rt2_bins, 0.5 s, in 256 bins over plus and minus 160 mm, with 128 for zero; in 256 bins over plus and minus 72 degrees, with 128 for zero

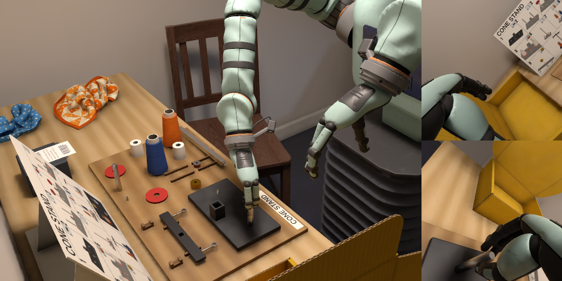R 504 25 102, 1 1 -100, 40 91 1, 14, tips 12 26 104, 20 52 105, 5 52 105. L 500 269 359, 0 0 -100, -100 0 0, 81, tips 13 10 103, 18 -89 104, 3 -90 105. Base. Camera 892 671 747, -36 -76 -54, -88 46 -6

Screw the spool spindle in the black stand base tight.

0 127 128 129 128 127 230 218 128 128 128 128 126 128 128 126 128 128 128 128 128 128 128 0 128 128 128 128 128 128 128 128 128 128 128 128
